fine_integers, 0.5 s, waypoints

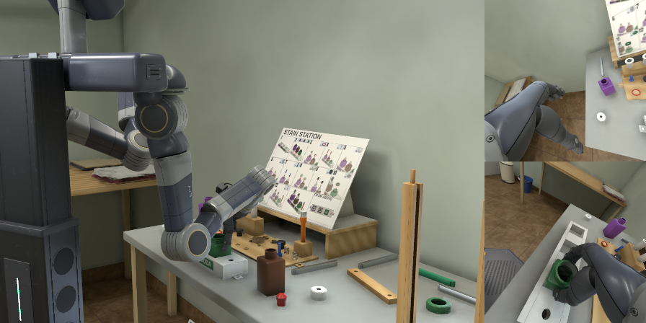R 353 -205 70, -22 11 -97, 48 88 -1, 51, tips 15 14 124, 24 80 125, 6 79 125, -10 42 56, -22 42 51. L 540 147 328, 0 0 -100, -100 0 0, 96, tips 15 12 123, 21 -106 124, 4 -106 125, -13 -107 122, -28 -104 102. Base. Camera -936 -930 564, 88 44 -17, 45 -89 0
35320,-20543,6991,-7245,-28060,-807,5089,1533,1358,12427,2352,7951,12550,621,7942,12522,-1044,4212,5588,-2206,4183,5112,54039,14667,32797,22215,-22206,-44,9600,1507,1199,12309,2108,-10566,12424,401,-10619,12530,-1253,-10691,12154,-2813,-10437,10222,0,0,0

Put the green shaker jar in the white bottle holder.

35343,-20531,7036,-7245,-28074,-810,5420,1522,1146,12426,2368,8218,12538,622,8219,12524,-972,4167,5639,-2120,4055,5231,54047,14633,32802,22214,-22208,-29,9600,1507,1199,12309,2109,-10566,12423,401,-10619,12530,-1253,-10691,12154,-2813,-10437,10222,6,-15,2
